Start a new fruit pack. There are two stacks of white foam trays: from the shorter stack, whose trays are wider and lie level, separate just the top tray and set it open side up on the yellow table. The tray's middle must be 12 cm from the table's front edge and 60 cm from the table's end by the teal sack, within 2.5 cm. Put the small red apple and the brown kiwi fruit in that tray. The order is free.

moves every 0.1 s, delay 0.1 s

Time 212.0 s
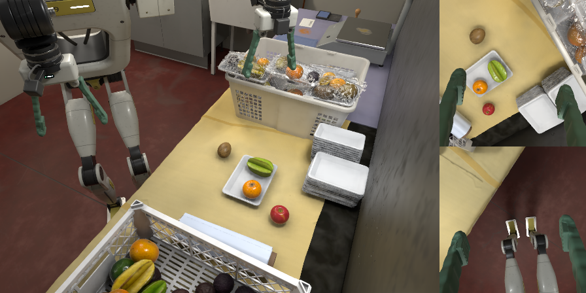C544 R414617389500600500405500470124e343514398 L536611440500600500595500530124e528517511

hold
L501502499500501499500
L503504497500502498487e497495495
L506509493500505495500e495493490
L509513490501508492481e497496486
L511518487501510490500e498499482
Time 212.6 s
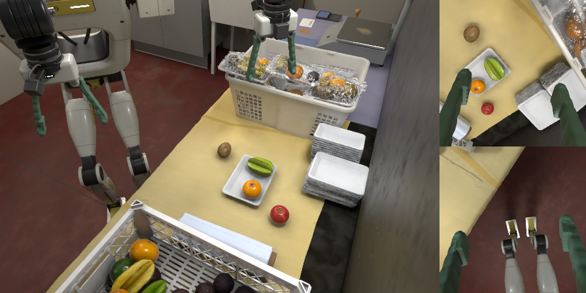C544 R414617389500600500405500470124e343514398 L539614438507600500597493523103e527516507

L514520484500511488481
L516522483500512487500
L515522482500512487481
L515522483500512487500
L515521483500512487481
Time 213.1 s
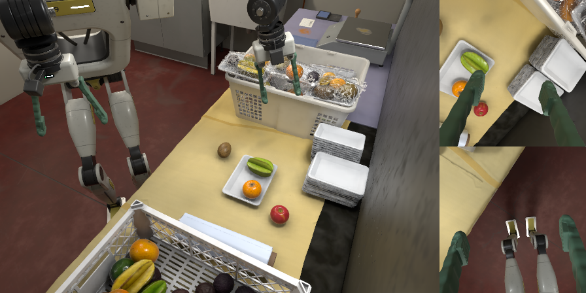C544 R414617389500600500405500470124e343514399 L547626428530595497595470501071e525516494

L515522483500512487500e502511477
L515522482501513487481e507518479
L515522483501513487500e509522481
L516522483500512487482e508523483
L515522483500512488500e505521482
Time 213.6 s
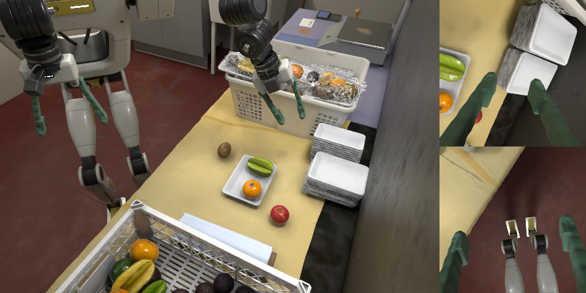C544 R414617389500600500405500470124e343514398 L555639418551585489582448478037e528526481

L514522483500512488489e507524484
L514522484500510489500e508526486
L515525488500508492500e505522487
L514525491500505495500e503518489
L512523494e503516492
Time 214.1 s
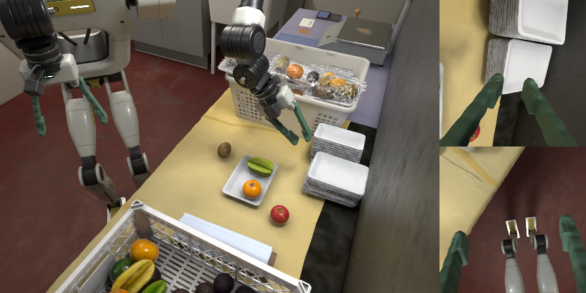C544 R414617389500600500405500470124e343514398 L563652410562576480568435465026e530538472

L508518497499501499500
L505512499
L503507500
hold
hold
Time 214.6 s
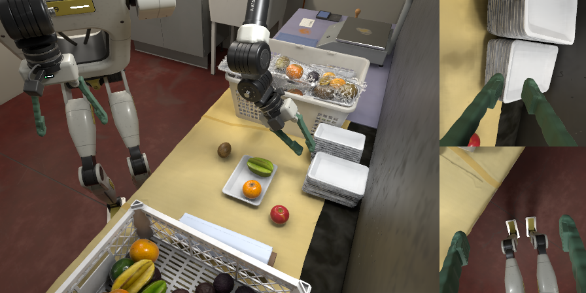C544 R414617389500600500405500470124e343514398 L566658409563575479567434465026e531542471

L500500500
L501503498
L503507497499501501500
L505512495497503502500
L507517493496504502500
L508518492496504502500
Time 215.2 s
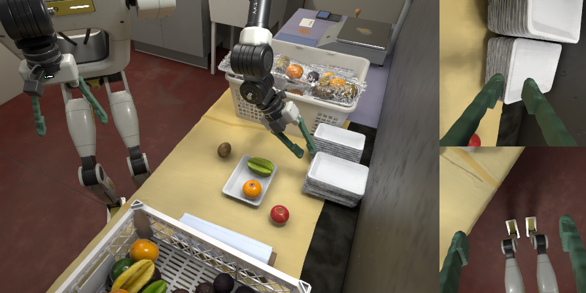C544 R414617389500600500405500470124e343514398 L567662408561576476567435465026e533546472

L507517492497503501500
L506513494498502501500
L505509496
L504506498
L503503499
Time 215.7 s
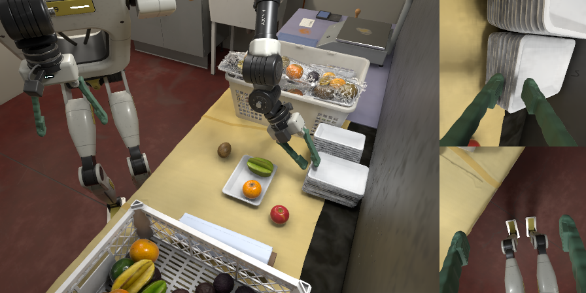C544 R414617389500600500405500470124e343514398 L571669404558576471567435465026e534551473

L501501499499500500500
L500501500
hold
hold
L500500500500500500481
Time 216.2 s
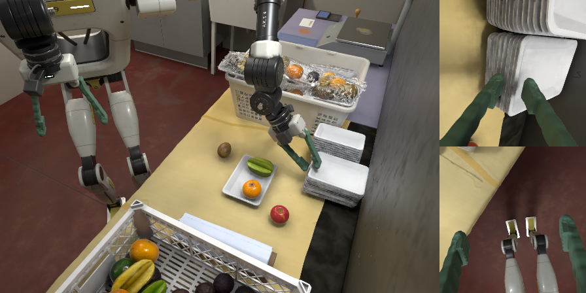C544 R414617389500600500405500470124e343514398 L571670404558575470567434465026e535551473

hold
hold
hold
hold
hold
L500500500500500500497
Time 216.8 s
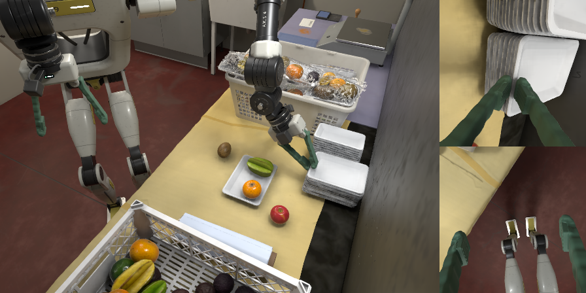C544 R414617389500600500405500470124e343514398 L571670404558575470567434466005e535551473

hold
L500499500
L499497500501500501500
L499494501501500502500
L498491501502500504500
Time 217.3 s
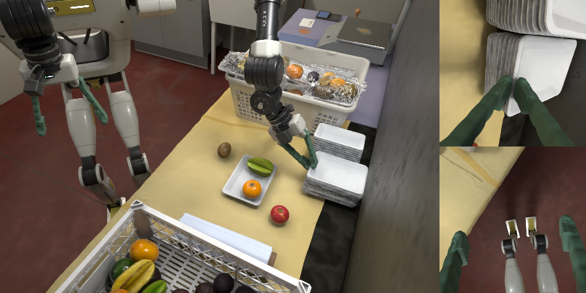C544 R414617389500600500405500470124e343514398 L571669404558576471568435465004e535550474

L497490502502500505500
L495491502502500505500
L493492503503500504500
L491495504
L490499505500500501500
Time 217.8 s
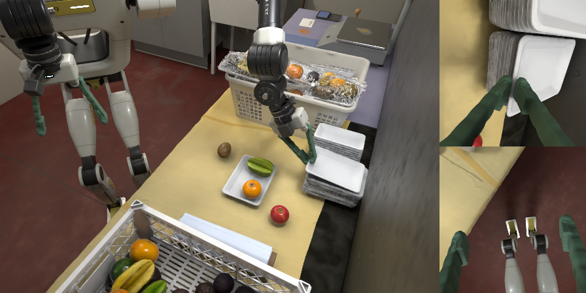C544 R414617389500600500405500470124e343514398 L568664405551582474572442462004e535546477

L490502506
L492503505
L494503503
L497503501500500500516
hold
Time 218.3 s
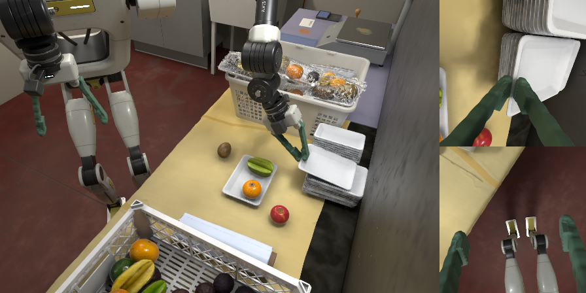C544 R414617389500600500405500470124e343514398 L564665408551582474573443462004e535546478

hold
hold
hold
hold
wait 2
L502502500
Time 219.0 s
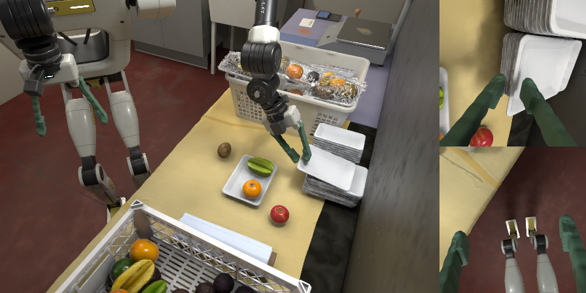C544 R414617389500600500405500470124e343514398 L564666408551582474573443462022e535546478

L503504499501501500500
L504506498
L504505498500501500500
L502503499
L501501500
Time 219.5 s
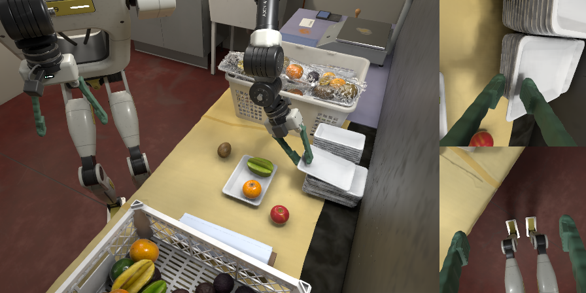C544 R414617389500600500405500470124e343514398 L565668407550582473572443461022e535548477

hold
L500500500500500500478
hold
hold
hold
hold
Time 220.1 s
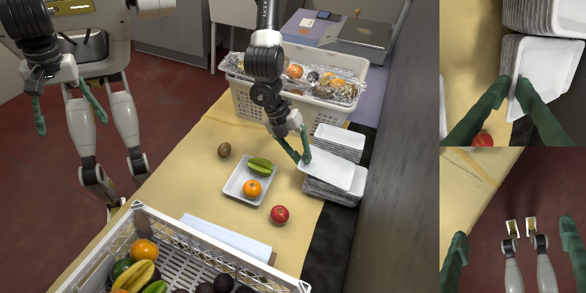C544 R414617389500600500405500470124e343514398 L566668407550582473572443461002e535548477

hold
L500499500
L500497500
L499494499
L497488499499500499500
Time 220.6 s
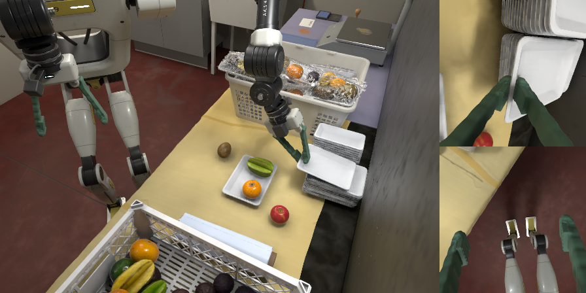C544 R414617389500600500405500470124e343514398 L565667407550582473572443461001e535547477

L494482499499500498500
L490479500498500495500
L486479500496500493500
L488484501497500494500
L492489501498500495500
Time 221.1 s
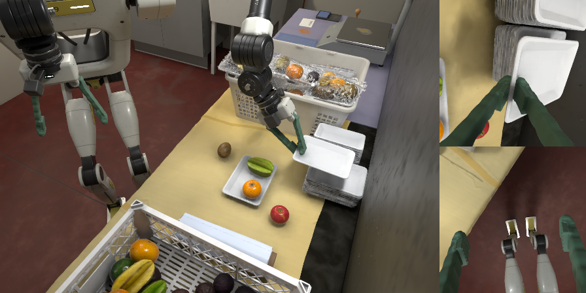C544 R414617389500600500405500470124e343514398 L560657407557576469567435464001e534541478

hold
L499499500
L500500500
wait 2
L498500500500502500500
L496500500500505500500
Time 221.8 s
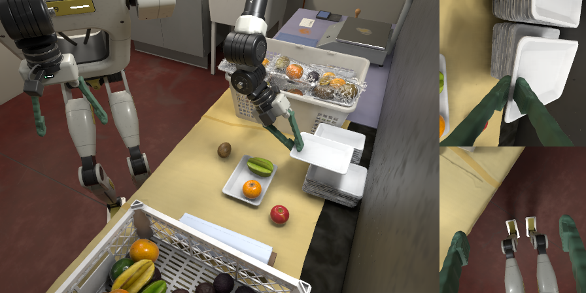C544 R414617389500600500405500470124e343514398 L559655407559574468565433464001e533541478

L493499501500509500500
L489499502500513500500
L486500502500516500500
L484499501500518500500
L484499502500519501500
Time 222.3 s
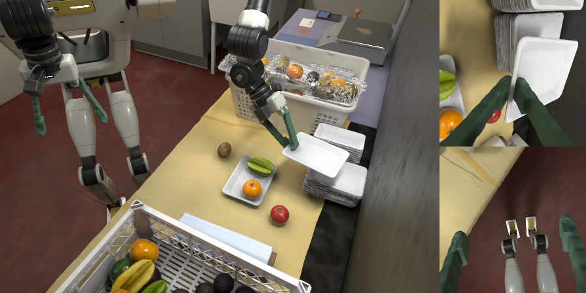C544 R414617389500600500405500470124e343514398 L553655408551574456555433450001e538542492

L484499502500519501500
L484499502500519500500
L484499502500518500500e506516538
L484499501500518500500e504516535
L483499501500519500500e503519535
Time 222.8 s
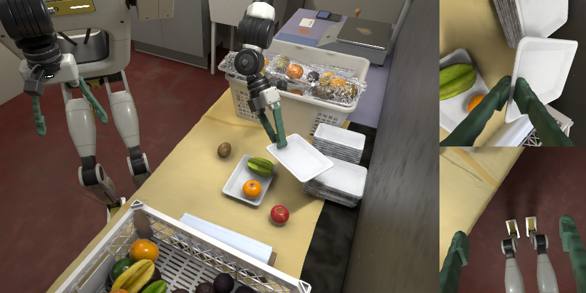C544 R414617389500600500405500470124e343514398 L544654409532575442535434434001e543550513

L483499502500519500500e502521534
L484499503500519500500e500519528
L484499502500519500500
L483499502500518500500
L484499502500518500500
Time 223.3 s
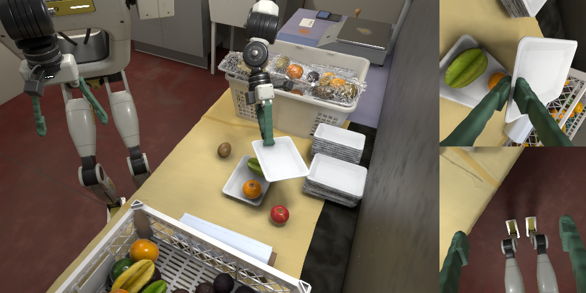C544 R414617389500600500405500470124e343514398 L535653410510575434509434426001e543559528

L484500503501519500500
L484500503501519500500
L484501504501518500500
L483503504500518500500
L483505503500518501500e501501494
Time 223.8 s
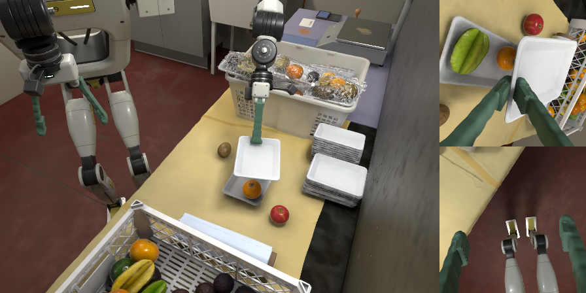C544 R414617389500600500405500470124e343514398 L526654412487576436482434427001e543558528

L484507503500518501500
L484508503500519500500
L484509504500519500500
L484509504501518500500
L484508504501518500500
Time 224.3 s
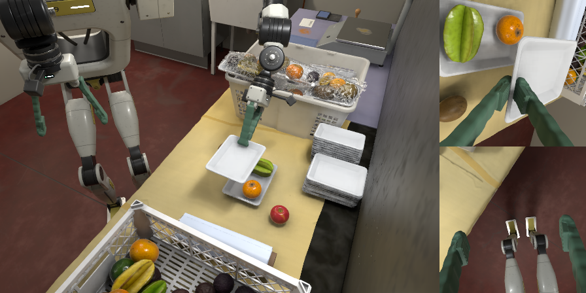C544 R414617389500600500405500470124e343514399 L517658415465576445458435437001e543556520

L484508504500518500500
L484509504500518500500
L484509504500519500500
L484508504500519500500
L484508504500518500500
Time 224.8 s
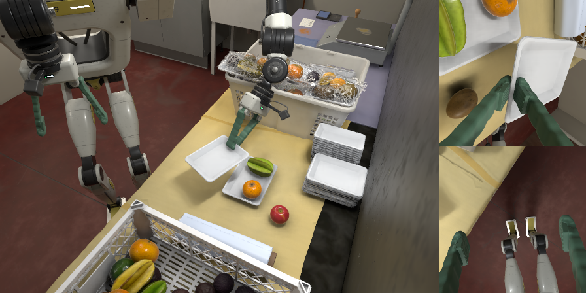C544 R414617389500600500405500470124e343514399 L508663417448576461438435456001e542551504

L485509504500518500500
L485509504501518500500
L485509505501518500500
L485509505500518500500
L486509504500517500500
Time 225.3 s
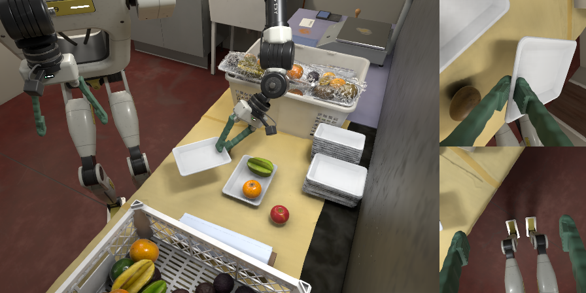C544 R414617389500600500405500470124e343514399 L499668419438576482427435480001e539549485

L487511504500515500500
L490516503500512500500
L494521502500508500500
L498524501
L499524500
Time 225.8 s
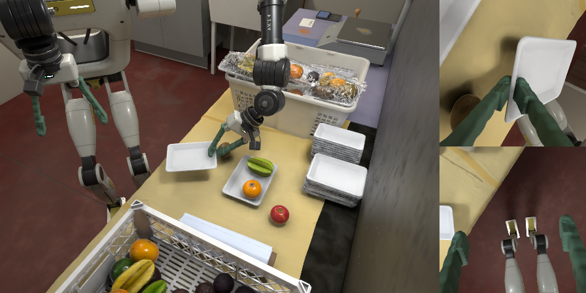C544 R414617389500600500405500470124e343514399 L494677421435576497424435497001e535554472

L500521500
L501516500500500499500
L500510500
L500505500500500500510
L499501500500500500509
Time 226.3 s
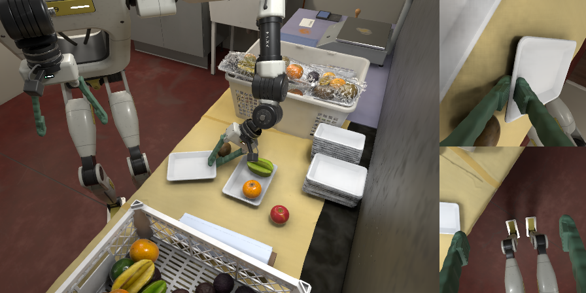C544 R414617389500600500405500470124e343514398 L494685421436576497424435497001e534560469

L498499500
hold
hold
L501501500
hold
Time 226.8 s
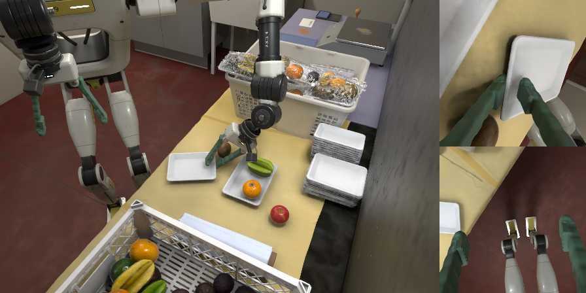C544 R414617389500600500405500470124e343514398 L493685421436576497424435497014e534559469

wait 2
L501500500
L502498500500500500507
L504494501
L505489500500500500513
L505485497500501499500
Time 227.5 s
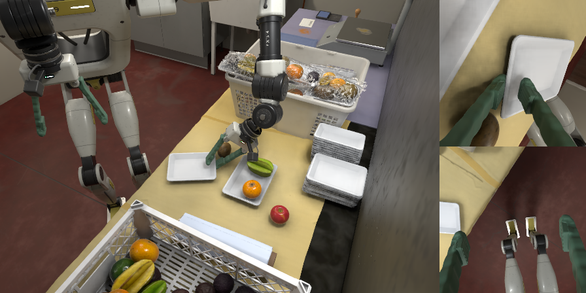C544 R414617389500600500405500470124e343514398 L494683421435576497424435497025e535557470

L505484495499503497508
L502484490499506495500
L499485486499508493510
L498487488498510491500e485477484
L500488493497512489510e487480488
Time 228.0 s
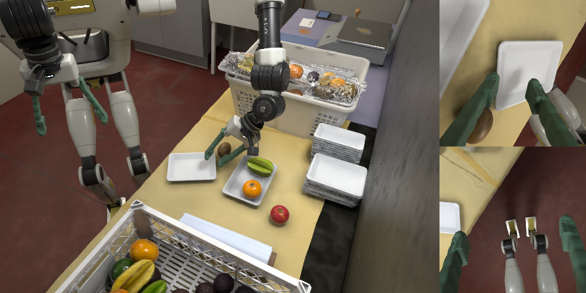C544 R414617389500600500405500470124e343514399 L495675416443582501418443506045e529547465

L505489503497513489500e490479495
L510489513498512489509e493479502
L513489519498512489500e498480511
L515489522498512489509e502483517
L516488524498512489500e504486520
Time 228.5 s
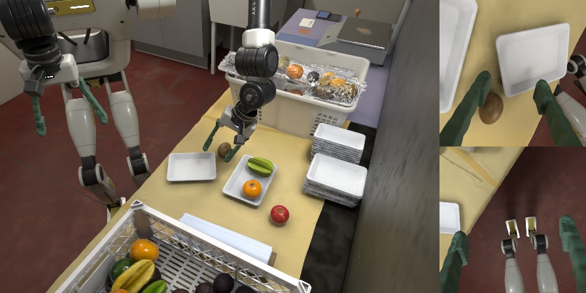C544 R414617389500600500405500470124e343514398 L500668421462592507412462529063e527536469

L515489524498512489509e506491521
L514490521499511490500e506494519
L512492517499509492500e504495515
L508495512499507494500e501496509
L505497507500504496500
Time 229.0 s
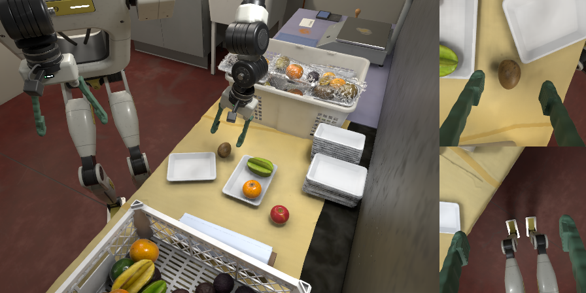C544 R414617389500600500405500470124e343514398 L508663432481598509414479547077e530532479

L502498503
hold
hold
L499507501500503500500
L497515502500506500495
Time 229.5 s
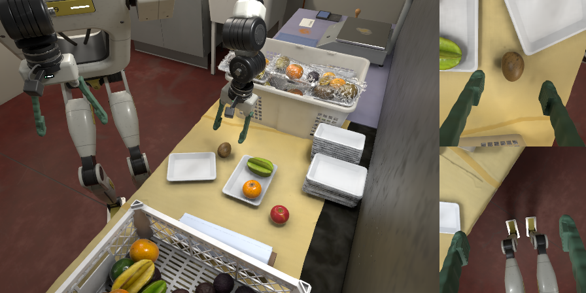C544 R414617389500600500405500470124e343514398 L509663434484598509415481550077e530532478

L495524502500510500500
L494531502500512500500e502521482
L495531503500509500500e507526490
L496527503500506500500e506522493
L497522503e502516492
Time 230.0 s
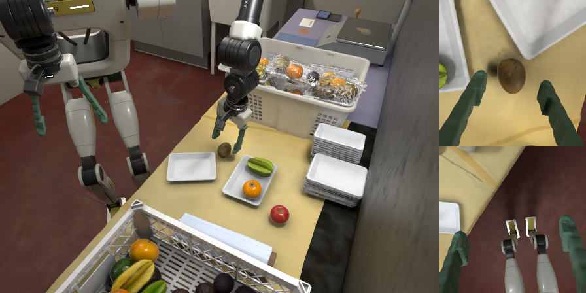C544 R414617389500600500405500470124e343514398 L506677435485598513425481563072e531543470

L497517502499501500500e500511493
L498512501e501507497
L498507501
L499503501
L500501500
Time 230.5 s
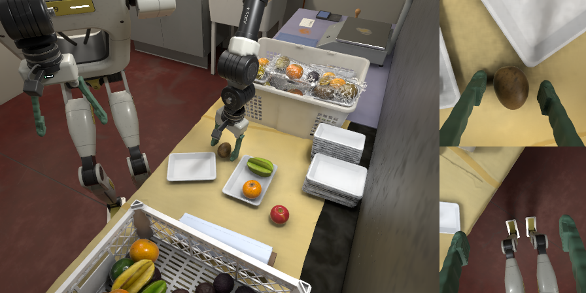C544 R414617389500600500405500470124e343514398 L505684436486598512426481565072e531546468

hold
L500500500500500500468
hold
hold
hold
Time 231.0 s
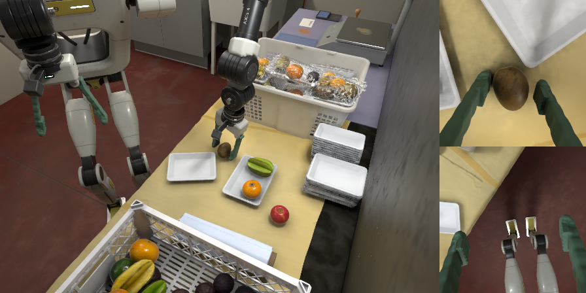C544 R414617389500600500405500470124e343514398 L505684436486598512426481565048e531546468

hold
hold
L500498500
L500494500500500500496
L500485500
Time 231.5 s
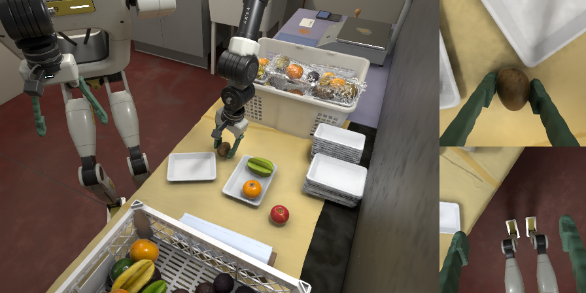C544 R414617389500600500405500470124e343514398 L505683436486598512426481565043e531546469

L500473500
L500469501
L500472501
L500482500
L500492499
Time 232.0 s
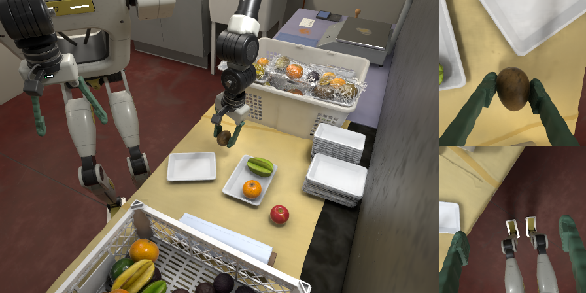C544 R414617389500600500405500470124e343514398 L505670436486598512426482565042e531536475

hold
hold
hold
L496500497499502499500
L491501492498504499500
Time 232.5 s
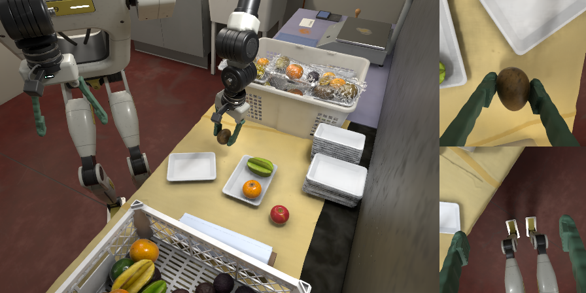C544 R414617389500600500405500470124e343514398 L504669436486598512427482566042e530536474

L485501485497507497500e497506488
L479502480495511496500e499513487
L474503476494513495500e496514481
L473503474493514495500e493516477
L476507477494513495500e494517478
